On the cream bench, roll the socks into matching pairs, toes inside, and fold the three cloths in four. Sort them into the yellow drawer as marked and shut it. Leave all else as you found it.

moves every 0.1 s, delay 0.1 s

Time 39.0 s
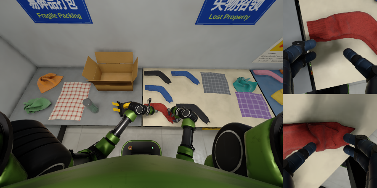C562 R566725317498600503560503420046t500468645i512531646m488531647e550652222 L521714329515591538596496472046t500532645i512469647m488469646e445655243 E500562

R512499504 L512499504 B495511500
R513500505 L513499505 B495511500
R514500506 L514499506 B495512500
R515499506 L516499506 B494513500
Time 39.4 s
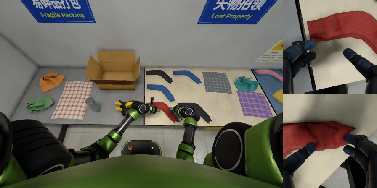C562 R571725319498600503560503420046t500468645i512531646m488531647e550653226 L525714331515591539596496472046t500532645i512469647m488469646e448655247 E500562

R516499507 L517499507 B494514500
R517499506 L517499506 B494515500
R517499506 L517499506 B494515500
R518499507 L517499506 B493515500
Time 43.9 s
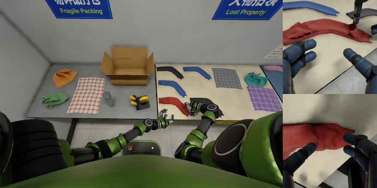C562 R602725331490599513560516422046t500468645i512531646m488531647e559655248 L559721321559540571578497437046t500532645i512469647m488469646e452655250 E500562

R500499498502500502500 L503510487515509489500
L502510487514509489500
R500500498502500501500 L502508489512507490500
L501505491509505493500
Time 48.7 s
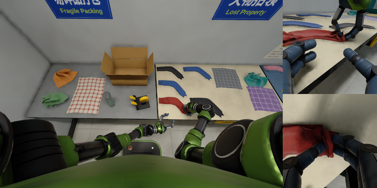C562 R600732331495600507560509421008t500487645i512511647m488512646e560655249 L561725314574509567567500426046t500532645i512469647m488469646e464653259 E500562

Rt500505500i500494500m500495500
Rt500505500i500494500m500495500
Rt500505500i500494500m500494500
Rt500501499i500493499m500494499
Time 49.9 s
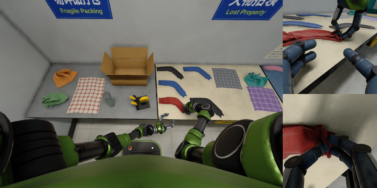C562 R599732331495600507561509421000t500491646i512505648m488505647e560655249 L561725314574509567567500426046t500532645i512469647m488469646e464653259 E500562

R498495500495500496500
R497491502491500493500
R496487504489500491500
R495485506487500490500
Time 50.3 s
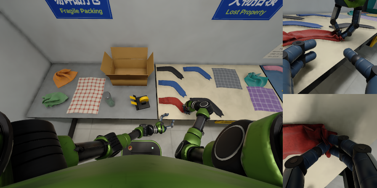C562 R598730332500600500561500421000t500492646i512505648m488505647e560655249 L561725314574509567567500426046t500532645i512469647m488469646e464653259 E500562

R494487506487500490500
R493488507487500490500
R493490508487500490500
R492491508487500490500
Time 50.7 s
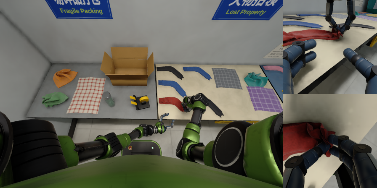C562 R597726334512598484560480422000t500492646i512505648m488505647e561655252 L561725314574509567567500426046t500532645i512469647m488469646e464653259 E500562

R491493509487500489500
R491494509487500489500
R491496510486500490500
R491497511486500490500
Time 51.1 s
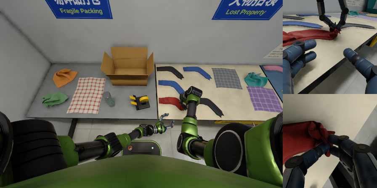C562 R594724337525592468556460427000t500492646i512505648m488505647e562654259 L561725314574509567567500426046t500532645i512469647m488469646e464653258 E500562

R490498511487500490500
R490499512487500490500
R489501511487500490500
R489503512487500490500
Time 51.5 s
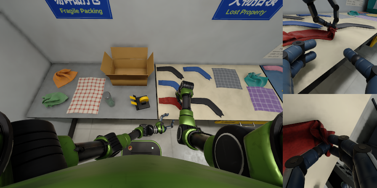C562 R592723341535581454550442436000t500492646i512505648m488506647e563652270 L561725314574509567567500426046t500532645i512469647m488469646e464653258 E500562

R489505511487500490500
R490507511488500490500
R491509510490500491500
R493509507492500493500
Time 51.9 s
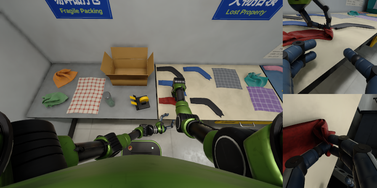C562 R589725344544568441541427446000t500492646i512505648m488506647e562647284 L561725314574509567567500426046t500532645i512469647m488469646e464653258 E500562

R495507504495500496500
R497504502497500498500
R498501500499500499500
hold
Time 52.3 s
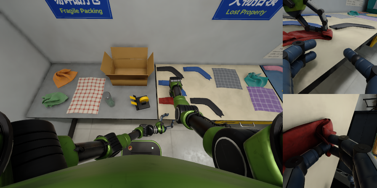C562 R587728346548561437537421451000t500492646i512505648m488506647e562642294 L561725314574509567567500426046t500532645i512469647m488469646e464653258 E500562

hold
R499499500504500503500t500512495
R499499500508500506500t500502497i500498497m500500498
R499497500511500508500t500484500i500517500m500518500
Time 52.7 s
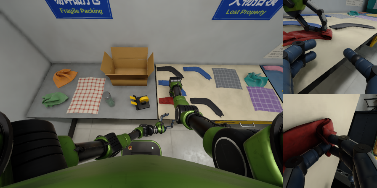C562 R587728346547563438539423450000t500492646i512506648m488506647e561642294 L561725314574509566567500426046t500532645i512469647m488469646e464653258 E500562

R498496500512500508500t500473500i500524499m500527500
R498496501511500509500t500471500i500526499m500526500
R498497501511500509500i500521499m500519499
R498497501511500509500i500512499m500510499
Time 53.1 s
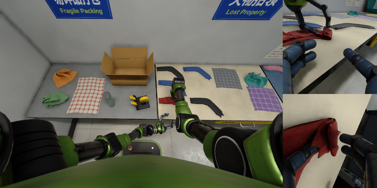C562 R586727347539576448546435440044t500468645i512528647m488530647e562647285 L561725314574509566567500425046t500532645i512469647m488469646e464653258 E500562

R498498500511500508500t500494500i500506500
R499498499508500506500m500502500
R501498498505500504500
R501498497503500502500
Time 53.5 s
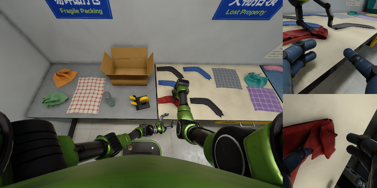C562 R586727348532585458552447433058t500461645i512536646m488536646e563650277 L561725314574509566567500426046t500532645i512469647m488469646e464653258 E500562

R502498496502500501500
R502498496502500501500t500501500
R502498496502500502500
R502497496503500502500
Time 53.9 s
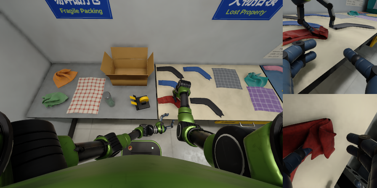C562 R587726347531587460553450431058t500461645i512536646m488537646e563651274 L561725314574509566567500426046t500532645i512469647m488469646e464653258 E500562

R502498496503500502500
R502498495506500504500
R502499495509500507500
R503500494511500508500
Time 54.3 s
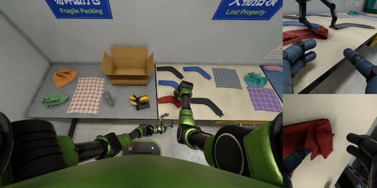C562 R588726346527590465554456429058t500462645i512536646m488537646e563652271 L561725314574509566567500426046t500532645i512469647m488469646e464653258 E500562

R504501493512500509500
R504502494512500509500
R502503495511500509500
R501502497508500506500
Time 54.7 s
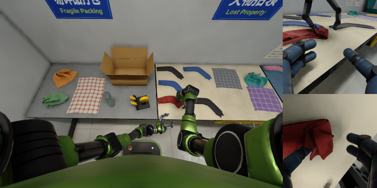C562 R589727344517596478559473424058t500462645i512536646m488537646e563654263 L561725314574509566567500425046t500532645i512469647m488469646e464653258 E500562

hold
hold
hold
R495499504497500497500t500504500i500496500m500496500
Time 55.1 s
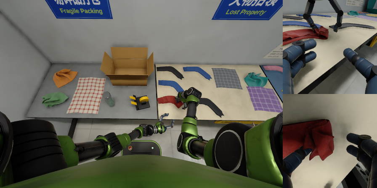C562 R589727344513598483559479422058t500462645i512536646m488537646e563654260 L561725314574509566567500426046t500532645i512469647m488469646e464653258 E500562

R492498508493500495500t500512500i500488500m500488500
R489496513491500493500
R488496513490500493500t500505500i500497500m500497500
R489494512494500495500t500504499i500497499m500497499
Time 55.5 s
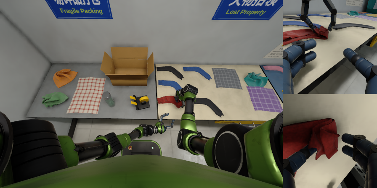C562 R587727347518595476558470424038t500472645i512527647m488527646e563654264 L561725314574509567567500426046t500532645i512469647m488469646e464653259 E500562

R492492509499500499500t500503500i500497500m500497500
R496490503506500505500t500502500i500497500m500498500
R499488498513500510500t500505499i500495499m500496499
R504489493517500513500t500502500i500498500m500498500 L500499499
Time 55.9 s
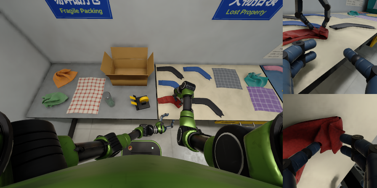C562 R584724350518595476558470424034t500474645i512525646m488525646e563653268 L561725314574509567567500426046t500532645i512469647m488469646e464653258 E500562

R507491489518500513500t500502500i500498500
R510495486517500513500t500500501i500500501m500499501
R511498484516500512500t500502500i500498500m500499500
R512501484516500512500t500499500i500501500m500501500
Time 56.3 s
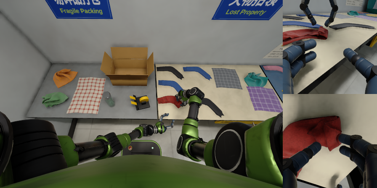C562 R586722347502600497561496421030t500476645i512523646m488523646e562655258 L561725314574509566567500425046t500532645i512469647m488469646e464653259 E500562

R510503485516500512500t500499500i500501500m500499500
R508504488516500512500i500501500
R505505491515500512500
R504504494514501511500
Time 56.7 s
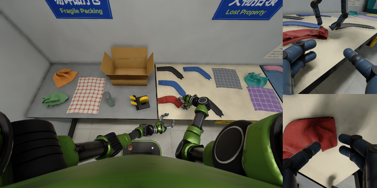C562 R590723343487598516560521423030t500476645i512523646m488523646e560655250 L561725314574509566567500425046t500532645i512469647m488469646e464653259 E500562

R502504496512501509500
R500503497508500506500m500501500
hold
hold
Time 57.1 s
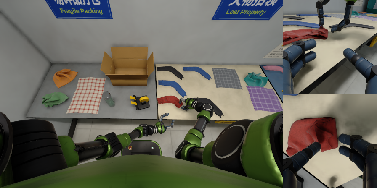C562 R590725342477593529556537426030t500476645i512523646m488523646e560655249 L561725314574509566567500426046t500532645i512469647m488469646e464653259 E500562

hold
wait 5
R499503501
R500507503
R500510504
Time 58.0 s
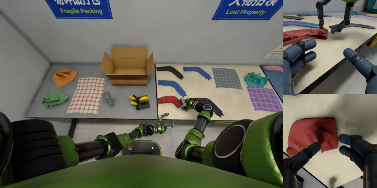C562 R590725343477593529556537426030t500476645i512523646m488523646e560655249 L561725314574509567567500426046t500532645i512469647m488469646e464653259 E500562

R501510504
R500511502
R500510501
R499507499
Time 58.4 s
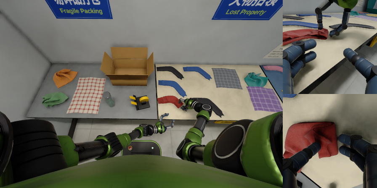C562 R591729344477593529556537426030t500476645i512523646m488523646e562655251 L561725314574509567567500426046t500532645i512469647m488469646e464653259 E500562

R499503499
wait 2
R498499499t500503500i500496500m500496500
Rt500504500
R497498500i500496500m500496500
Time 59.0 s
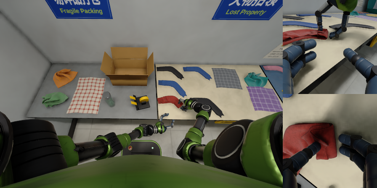C562 R591731344477593529556537426030t500476645i512523646m488523646e562655252 L561725314574509567567500426046t500532645i512469647m488469646e464653259 E500562

R497497501t500504500i500496500m500496500
R496497501t500504500i500496500m500496500
R496496502t500504500i500496500m500496500
R496496502498500498500t500504500i500496500m500496500
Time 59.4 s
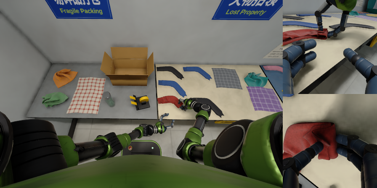C562 R590730344477593529556537426020t500481645i512518646m488518646e562655252 L561725314574509567567500426046t500532645i512469647m488469646e464653259 E500562

R497495502496500496500t500504500i500496500m500496500
R497496502494500495500t500504500i500496500m500495500
R497495503494500495500t500504500i500496500m500495500
R497495502494500495500t500504500i500495500m500495500
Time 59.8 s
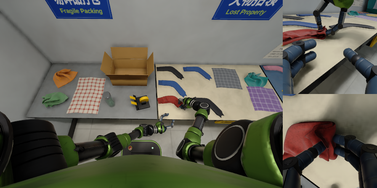C562 R589729345481595525558532425011t500486645i512513646m488514646e561655252 L561725314574509567567500426046t500532645i512469647m488469646e464653259 E500562

R498495501494500495500t500504500i500495500m500495500
R498496500494500495500t500504500i500495500m500495500
R499497500494501495500t500505500i500495500m500494500
R499497500494500495500t500506500i500494500m500494500
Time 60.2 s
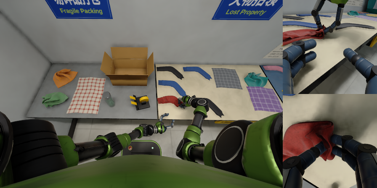C562 R589728346486597518559523423004t500488646i512510647m488509647e561655252 L561725314574509567567500426046t500532645i512469647m488469646e464653259 E500562

R499497500494500496500t500502499i500493499m500493499
R499497500496500497500i500492499m500492499
R499498500t500506498i500495498m500495498
Rt500511497i500494497m500493497
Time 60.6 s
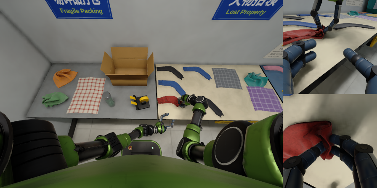C562 R589727346491599511560514421003t500487647i512507648m488507648e562655253 L561725314574509567567500426046t500532645i512469647m488469646e464653259 E500562

Rt500513496i500493496m500493496
Rt500512495m500492496
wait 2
R498498500498500498500
R498496502496500497500
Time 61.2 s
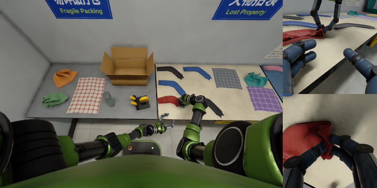C562 R589727346492599511560513421001t500489647i512508648m488507648e562655253 L561725314574509567567500426046t500532645i512469647m488469646e464653259 E500562

R497494504493500494500
R496492505490500492500
R495492505488500491500
R494492505488500491500
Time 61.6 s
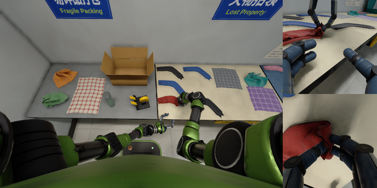C562 R588726347499600501561501420001t500489647i512508648m488507648e562655255 L561725314574509567567500426046t500532645i512469647m488469646e464653259 E500562

R494492506488498491500
R494493506489496490500
R495493506489494490500t500511496
R494494505490493491500
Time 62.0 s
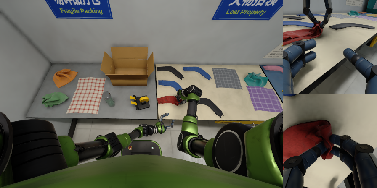C562 R586723349511599487562483423001t500489647i512508648m488507648e563654261 L561725314574509567567500426046t500532645i512469647m488469646e464653259 E500562

R494494506490493491500
R493496505490493491500
R493496506490493491500
R492497506490492491500
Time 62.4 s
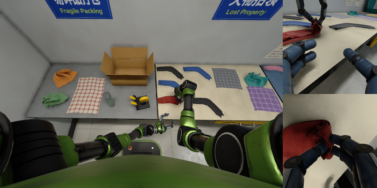C562 R585722351523594476565467432000t500490647i512508648m488507648e563653268 L561725314574509567567500426046t500532645i512469647m488469646e464653258 E500562

R492497506491491490500
R492498506492491490500
R492499505492491490500
R492499505493492491500
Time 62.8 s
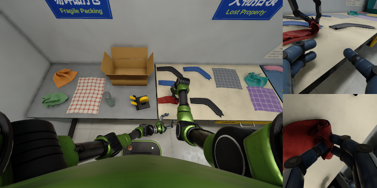C562 R583721353537588469567452444000t500490647i512508648m488507648e562651275 L561725314574509567567500426046t500532645i512469647m488469646e464653258 E500562

R493499504494493492500
R495499503495494494500
R497499501
hold
